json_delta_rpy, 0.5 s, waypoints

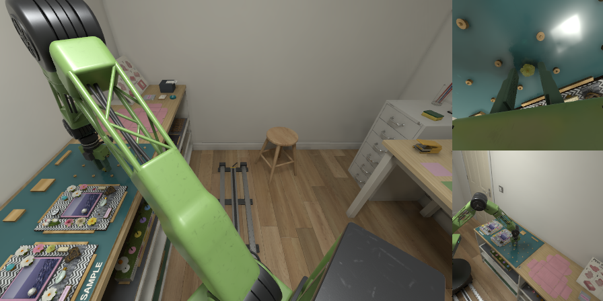R 863 29 25, 0 0 -100, -90 -44 0, 38. Base. Camera -2 131 671, 52 -58 -63, -74 -67 0

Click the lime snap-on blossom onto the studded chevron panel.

{"arm": {"position": {"x": -0.2, "y": 0.0, "z": -4.4}, "rotation": {"roll": 0.0, "pitch": -0.1, "yaw": 0.0}, "grip": 0.20}, "base": {"forward": 0.1, "left": -0.1, "turn_left": 0.0}}
